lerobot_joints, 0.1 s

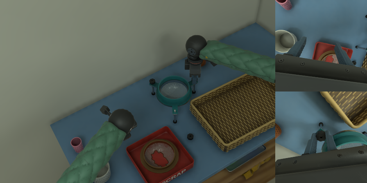R joints 60 32 -63 67 -117 88 153, 953 -292 98, 0 0 -100, -83 56 0, 24. L joints 62 41 -76 105 48 -76 -112, 825 139 169, 41 -6 -91, 5 -99 9, 80. Torso joints 841. Camera 108 327 1288, 59 -23 -77, -47 -88 -9
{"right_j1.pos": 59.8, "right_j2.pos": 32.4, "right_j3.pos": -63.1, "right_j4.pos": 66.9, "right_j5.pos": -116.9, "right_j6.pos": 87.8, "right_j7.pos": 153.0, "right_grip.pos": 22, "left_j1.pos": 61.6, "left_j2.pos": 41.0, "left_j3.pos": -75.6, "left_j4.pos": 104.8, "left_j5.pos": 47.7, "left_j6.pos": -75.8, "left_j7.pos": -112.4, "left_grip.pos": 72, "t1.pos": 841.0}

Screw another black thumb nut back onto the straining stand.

{"right_j1.pos": 59.8, "right_j2.pos": 32.4, "right_j3.pos": -63.2, "right_j4.pos": 67.0, "right_j5.pos": -116.9, "right_j6.pos": 87.8, "right_j7.pos": 152.7, "right_grip.pos": 33, "left_j1.pos": 61.6, "left_j2.pos": 41.0, "left_j3.pos": -75.6, "left_j4.pos": 104.8, "left_j5.pos": 47.7, "left_j6.pos": -75.8, "left_j7.pos": -112.4, "left_grip.pos": 72, "t1.pos": 840.9}
